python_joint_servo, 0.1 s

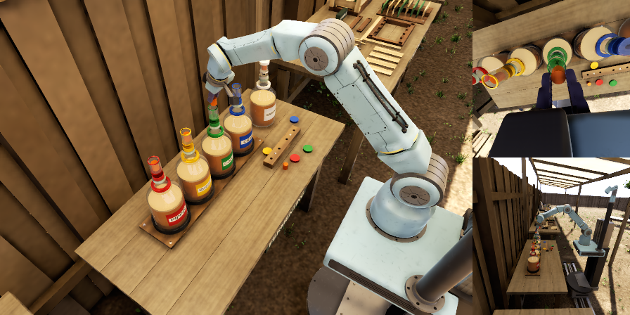R joints -3 41 -7 77 -6 49 -17, 726 -11 383, 34 -1 -94, -3 -100 0, 21. Torso joints 592. Base. Camera 146 667 1050, 39 -55 -74, -83 -56 -3
arm.servo_j([-0.058, 0.722, -0.129, 1.345, -0.099, 0.855, -0.296])
arm.gripper.move(0.021)
torso.move(0.592)
base.move(0.000, 0.000, 0.000)

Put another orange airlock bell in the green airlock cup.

arm.servo_j([-0.058, 0.734, -0.128, 1.331, -0.098, 0.854, -0.294])
arm.gripper.move(0.015)
